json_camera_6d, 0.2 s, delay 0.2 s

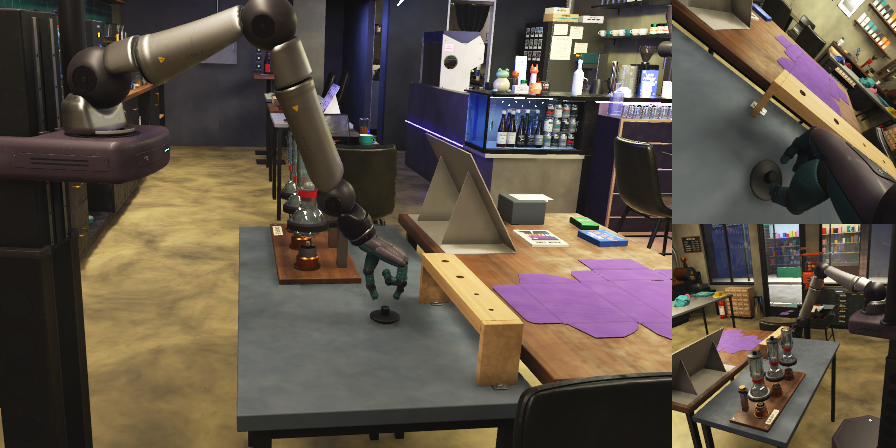R 104 144 1356, -3 97 25, 99 0 12, 18, tips 15 24 124, 15 70 126, 7 43 74, -10 40 66, -22 39 59. Base. Camera 544, 3 -97 -26
{"arm": {"position": [0.104, 0.144, 1.356], "rotation": [-0.119, -0.253, 0.960, 0.992, 0.000, 0.123], "gripper": 0.018, "thumb": [0.015, 0.024, 0.124], "index": [0.015, 0.070, 0.126], "middle": [0.007, 0.043, 0.074], "ring": [-0.010, 0.040, 0.066], "little": [-0.022, 0.039, 0.059]}, "base": [0.000, 0.000, 0.000]}

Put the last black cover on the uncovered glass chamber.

{"arm": {"position": [0.104, 0.173, 1.364], "rotation": [-0.119, -0.261, 0.958, 0.992, 0.004, 0.124], "gripper": 0.018, "thumb": [0.015, 0.024, 0.124], "index": [0.015, 0.069, 0.126], "middle": [0.007, 0.043, 0.074], "ring": [-0.010, 0.041, 0.066], "little": [-0.021, 0.039, 0.059]}, "base": [0.000, 0.000, 0.000]}
